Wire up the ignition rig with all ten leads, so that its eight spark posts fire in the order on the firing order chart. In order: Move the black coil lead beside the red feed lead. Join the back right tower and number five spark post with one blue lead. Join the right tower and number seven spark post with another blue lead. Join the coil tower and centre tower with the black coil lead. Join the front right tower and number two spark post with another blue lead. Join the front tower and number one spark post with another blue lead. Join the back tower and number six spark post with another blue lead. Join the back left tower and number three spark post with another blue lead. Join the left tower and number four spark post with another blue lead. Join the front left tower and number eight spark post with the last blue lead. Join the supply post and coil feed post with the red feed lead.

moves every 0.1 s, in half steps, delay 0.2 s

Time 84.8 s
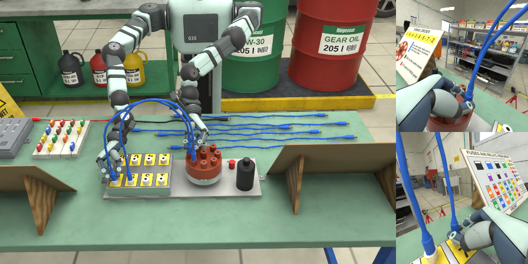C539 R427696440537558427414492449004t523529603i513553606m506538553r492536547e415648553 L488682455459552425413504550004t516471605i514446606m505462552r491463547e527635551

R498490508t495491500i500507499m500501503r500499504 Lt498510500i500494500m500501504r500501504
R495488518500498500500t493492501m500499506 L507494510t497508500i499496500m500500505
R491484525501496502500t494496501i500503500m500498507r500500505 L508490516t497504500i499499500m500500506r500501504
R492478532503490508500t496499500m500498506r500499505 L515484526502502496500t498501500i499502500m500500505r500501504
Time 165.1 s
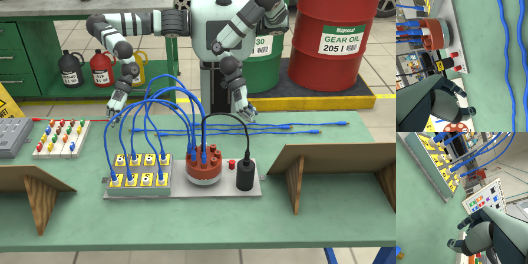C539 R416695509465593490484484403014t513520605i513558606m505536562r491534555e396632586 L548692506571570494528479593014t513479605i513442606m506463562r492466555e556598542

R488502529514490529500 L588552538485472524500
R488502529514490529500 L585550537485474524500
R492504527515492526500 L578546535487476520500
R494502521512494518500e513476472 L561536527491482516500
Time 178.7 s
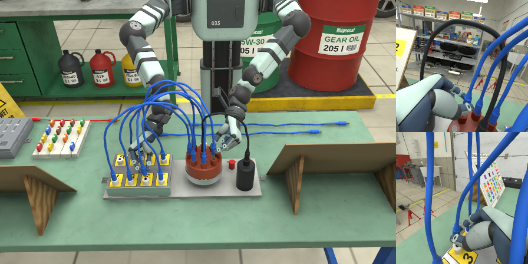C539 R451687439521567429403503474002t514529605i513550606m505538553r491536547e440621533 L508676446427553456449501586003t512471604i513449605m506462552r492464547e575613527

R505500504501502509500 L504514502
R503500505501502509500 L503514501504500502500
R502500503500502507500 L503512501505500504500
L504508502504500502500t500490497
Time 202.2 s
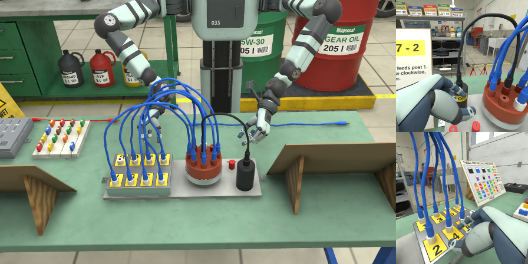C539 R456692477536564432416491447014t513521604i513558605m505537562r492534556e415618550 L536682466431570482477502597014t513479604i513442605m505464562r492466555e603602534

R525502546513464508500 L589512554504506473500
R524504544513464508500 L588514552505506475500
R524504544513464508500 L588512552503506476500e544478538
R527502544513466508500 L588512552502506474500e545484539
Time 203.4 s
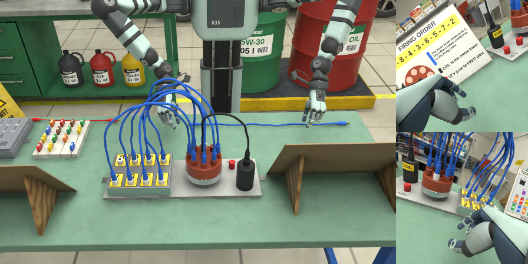C539 R473695505536591481467493406014t513521604i513558605m505536562r492534556e416603551 L593691499477597494491504600014t513479604i513442605m505464562r492466555e629589557

R528504542510484534500 L586514551503506476500
R528504542509484535500 L585514552503506476500
R528504542509484535500 L587514555504506473500
R528504542509484535500 L587514555504506473500
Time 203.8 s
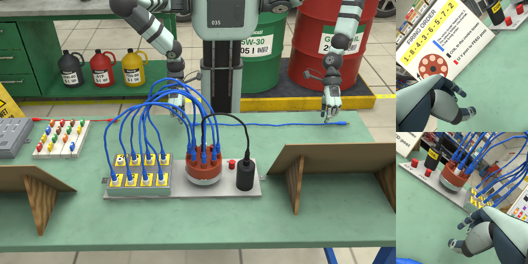C539 R479696514513599491480494402014t512521604i513558605m505536562r492534556e435596538 L613695509496600498496502600014t513479604i513442605m505464562r492466555e634587566

R527506540510484534500 L582514551502504474500e513502527
R523514538508486531500e628508497 L570520545502504477500e513512520
R515522531507490524500e614512506 L556526537502504482500e512520511
R508526519504494517500 L535528524502502489500e511526502
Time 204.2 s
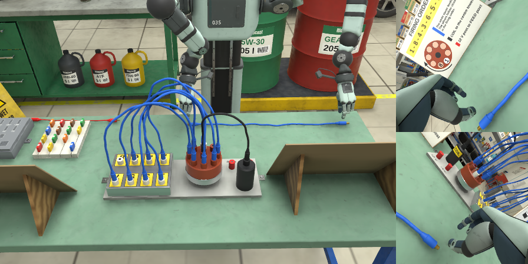C539 R485698523486599499494498400014t512521604i513558605m505536562r492534556e473595530 L634699521516599500501500600014t513479604i513442605m505464562r492466555e638587575

R504524509 L515524512501500494500e510524501
R499514506 L501510502
R497504502500500500500
L498496501
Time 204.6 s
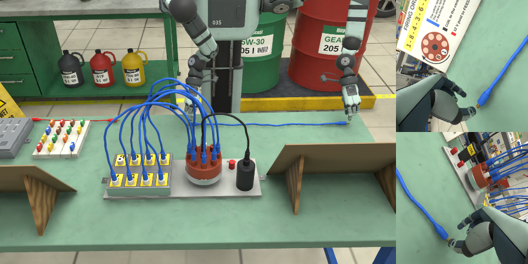C539 R487702526479598500497500400014t512521604i513558605m505536562r492534556e483599530 L639704525521598501502499600014t513479604i513442605m505464562r492466555e640590575

L499498503
hold
hold
R497500502 L496498501
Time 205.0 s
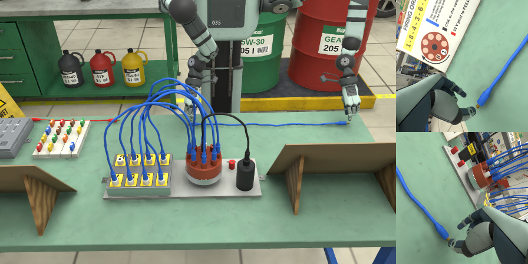C539 R486703526479598500497500400014t512521604i513558605m505536562r492534556e483599530 L639704525522598501502499600014t513479604i513442605m505464562r492466555e640591575

R496500501 L494498502
R496500501
hold
hold
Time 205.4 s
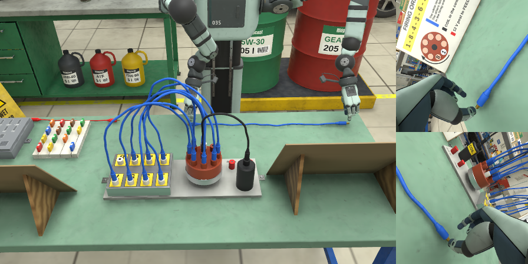C539 R486703526479598500497500400014t512521604i513558605m505536562r492534556e483599530 L639704524522598501501499600014t513479604i513442605m505464562r492466555e640591575

hold
R502510503500496500500 L492508503
R508520504500494500500 L485516503
R511526505500494500500 L483524504
R509526503499494498500 L485526503499498498500
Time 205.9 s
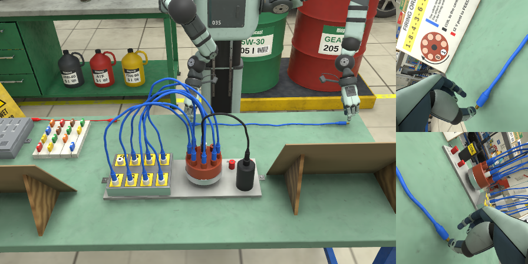C539 R486704525479598500498500400014t512521604i513558605m505536562r492534556e483600530 L638705524521598500502499600014t513479604i513442605m505464562r492466555e641592575

R505524504 L489522502
R501518502500498500500 L495516503
R498514501 L497512502
R497510502 L497510502
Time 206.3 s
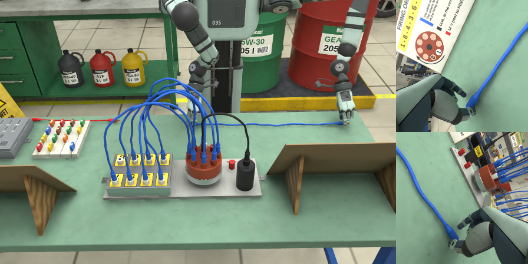C539 R489710526479598499502500400014t512521604i513558605m505536562r492534556e485607529 L636711525522597500501499600014t513479604i513442605m505464562r492466555e642599574

hold
hold
R499500503
Rt500502500i499498500 Lt500497500i500503500
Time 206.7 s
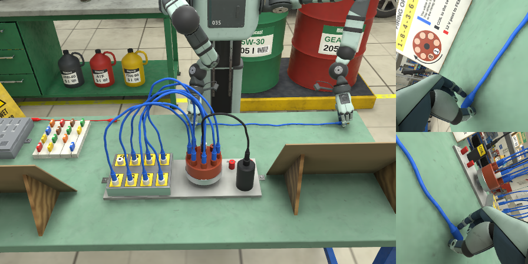C539 R489712526479598499502500400014t512521604i513558605m505536562r492534556e485608529 L636713525522597501501499600013t513479604i513442605m505464562r492466555e643601574

Rt500504500i499496500 Lt500495500i500504500
Ri500496500 Li500504500
Rt500504500i500496500 Lt500496500i500504500
Rt500503500i501495500 Lt500496500i500504500
Rt500503500 Lt500496500i500504500
Rt500503500i501495500 Lt500496500i500505500
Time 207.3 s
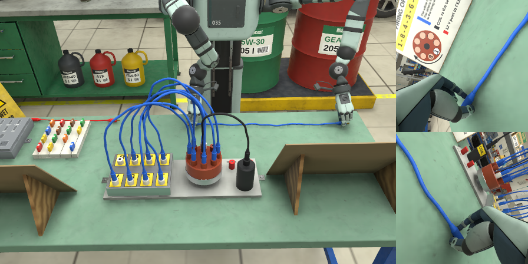C539 R489712526479598499502500400008t513525604i513554605m506536562r492534556e485608529 L636713525522597501501499600007t513475604i513446605m505464562r492466555e643600574

Rt500501500i499500500 Lt500499500i500501500
Rt501507498i501492497m500500499r500500499 Lt501491497i502509497m500500499r500500499
Rt502515495i503484494m500500497r500500497 Lt502483493i503517493m500500497r500500497
Rt502521491i504478490 Lt503478490i504521490
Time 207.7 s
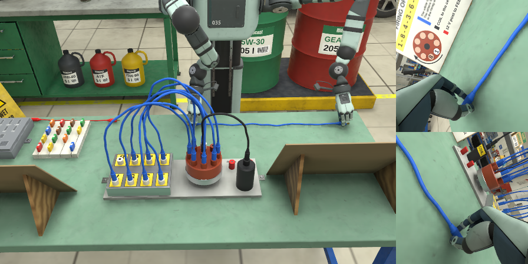C539 R489712526479598499502500400005t513527604i513552606m506536562r492534556e485608529 L636712525522597500501499600004t512473605i513448606m505464562r492466555e643600574

Rm500500497 Lm500500497
Rt502521492m500500497r500500498 Li504521491m500500497r500500498
Rt502520492r500500498 Lt502479492r500500498
Rm500500497r500500498 Lm500500497r500500498
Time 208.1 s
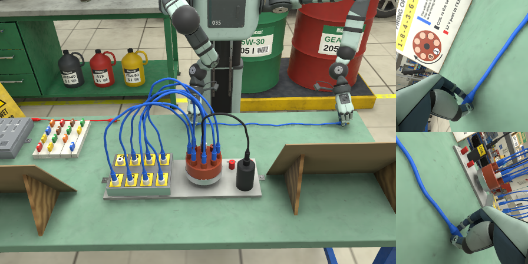C539 R488712526479598499502500400002t513528604i515550605m506536559r492534553e485608529 L636713525522597500501499600002t513471604i513450605m506463559r492466552e643601574

Rt503520492r500500498
Lm500500497r500500498
R498494501501500497500m500500498r500501498 L498492501499500503500
R498484501500500493500 L498482501499500506500e500488507
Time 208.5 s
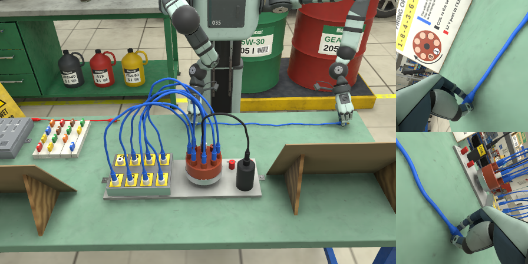C539 R489712526479598499502500400002t512528604i515550605m506537556r492534550e485608529 L636713525522597500501499600002t513471604i513450605m506463556r492466550e643601574

R498470501501500487500 L496468501498500511500m500499498r500499498e498474511
R499460498501500480500t504520492m500501498r500501498 L493456500499500520500e494462513
R497462495501502473500 L488458493497500528500
R495472489501502466500 L484468484498500533500
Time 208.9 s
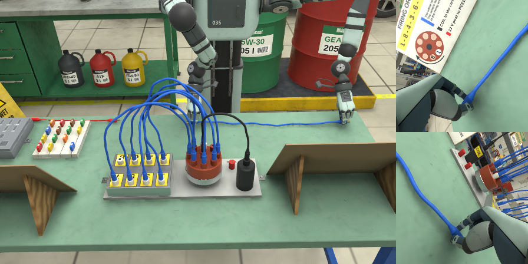C539 R489708525484599500502500400002t512528604i515550605m506537554r492535549e481604529 L635709525518598500501500600002t512471604i513450605m506463554r492466549e643597576

R493484478502502463500 L479480476497500535500r500499500
R491490468500502464500 L473490467494500535500
R490492459499502462500 L466496460494500535500
R488494450501502461500e372534556 L458496451495498537500
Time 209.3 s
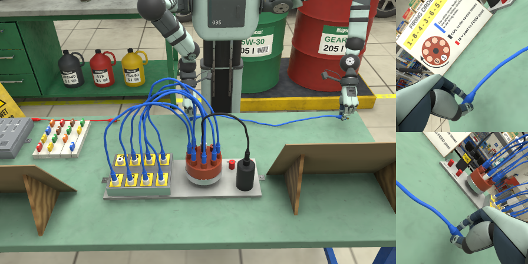C539 R489703523507600501501501400003t513528604i515550605m506538552r492536547e453596531 L632703521494600498500502600002t512471604i513450605m506462553r492465547e642593579

R485496441500502460500 L450496442497498538500
R483498435500502460500 L442496435495498539500
R481498431500504460500 L436494429495498539500
R479496432499504462500 L431492428495496537500
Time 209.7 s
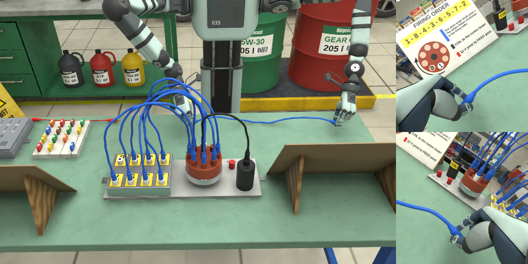C539 R487701510538593499500499400003t513528604i515550605m506538552r492536547e423603544 L620702508464593494498505600002t512471604i513450605m506462553r492464547e645605577

R477488433497504463500 L422486429496496534500
R473482438498502468500 L417480433495496532500t505479491
R471476442499502469500t505521491i502480491r500501500 L416476438496496529500
R470472448499504469500 L415472444496496529500
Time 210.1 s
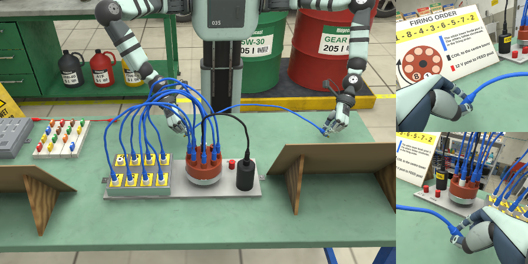C539 R483699496559581497497499400003t513528604i515550605m506538552r492536547e418608547 L606701494443582492494506600002t511471604i513450605m506462553r492464547e641610567

R474474457500504471500 L413472452496496529500
R477474472499504469500 L410474469497494531500
R479474490498504468500 L405474487497494531500
R479476504497506466500 L400472501498492533500
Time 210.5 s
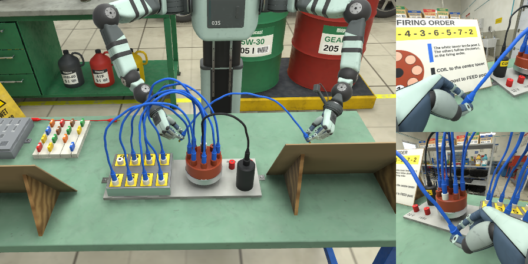C539 R477693484577564495495499400003t514529604i516550605m506538552r492536547e415613551 L584694480424564487489507599002t512471604i513449605m506462553r492464547e633617555

R469480508496510469500 L398470505497488531500
R448484501498518475500 L400470497496480527500
R427490491497526481500 L400468487496474519500e461528463
R414494483497532485500 L399468478497468514500e451526458
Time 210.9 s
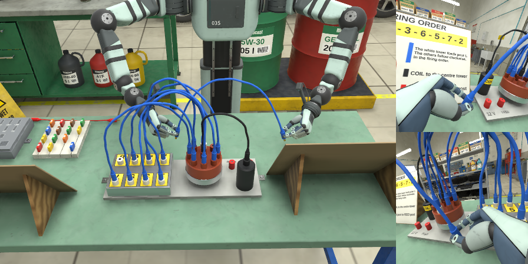C539 R473688484588546491490498401003t514529604i516550605m506538552r492536547e411618555 L565689479414547481482506598002t512471604i513449605m506462553r492464547e630620551

R405498479499534488500 L401466474498466511500e439526452
R402498479499536488500 L402466472498464511500
R405498479498536489500 L403468473498464511500
R408496477498536489500 L406470474498468511500
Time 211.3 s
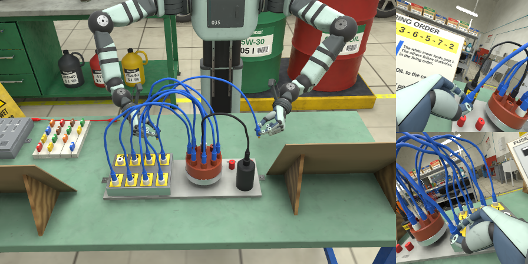C539 R452686479588535467465500406003t514529604i516550605m506538552r492536547e405623563 L540681473416535458457504590002t512471604i513449605m506462553r492464547e616627540

R421498471499534491500 L414478475497472509500
R441500462499532491500 L422490477497476507500
R460500454499528491500 L431498479499480506500
R478504452500522493500 L442504481499482506500
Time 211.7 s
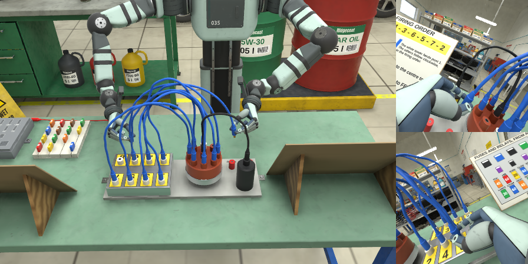C539 R432686473579528445442502418003t514529604i516550605m506538552r492536547e405626564 L520676467425528440438502578002t512471604i513449605m506462553r492464547e596632532

R490506459499518496500 L455506487499488506500
R495504474499512498500 L472504494499492503500t504480492
R501502490500506500500 L487502499
R502498499
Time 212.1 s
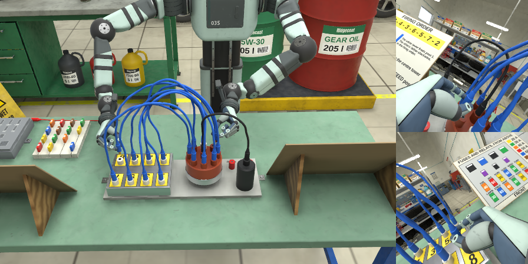C539 R426687463571523433431505428003t514529604i516550605m506538552r492536547e409629560 L508677463432525432429499571002t512471604i513449605m506462553r492464547e583638531

Rt505520492
hold
hold
hold
